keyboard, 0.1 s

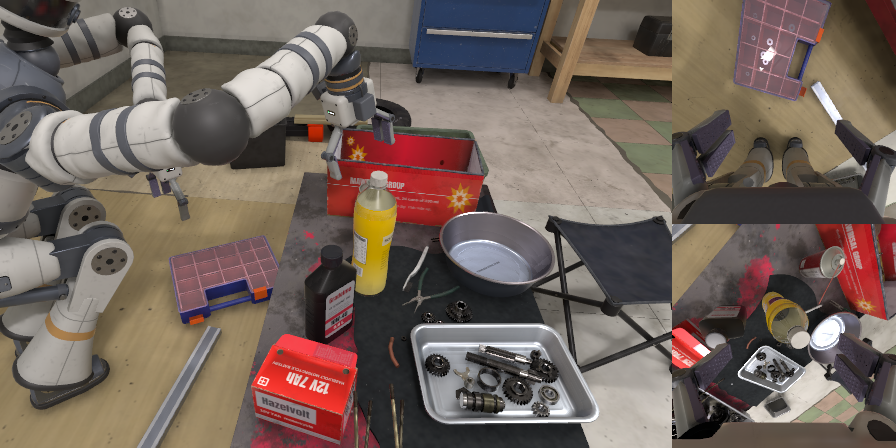R 61 401 726, 25 97 8, 70 -24 68, 120. L -369 613 854, 0 100 0, 65 0 -76, 120. Camera 955, 2 61 79, 100 -3 0

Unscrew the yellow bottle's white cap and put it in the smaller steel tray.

R> d2 f1 w1 k1 q2 L> d8 r2 s1 i1 e1 l2
